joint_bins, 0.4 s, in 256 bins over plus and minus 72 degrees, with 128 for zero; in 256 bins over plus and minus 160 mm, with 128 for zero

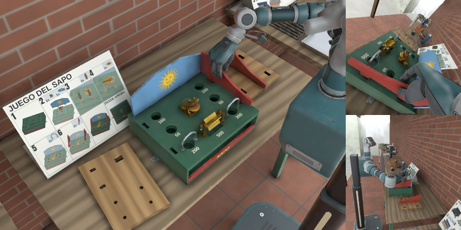R joints 76 64 -81 109 110 -58 -47, 468 -143 177, 3 4 -100, 11 99 4, 4, tips 15 35 124, 23 54 125, 8 54 126, -10 40 59, -20 38 54. Torso joints 682. Base. Camera -65 738 1152, 42 -48 -77, -76 -65 -1

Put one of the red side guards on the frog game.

126 128 128 127 127 129 127 0 128 128 128 128 128 128 128 128 128 128 128 128 128 128 128 128 128 128 128
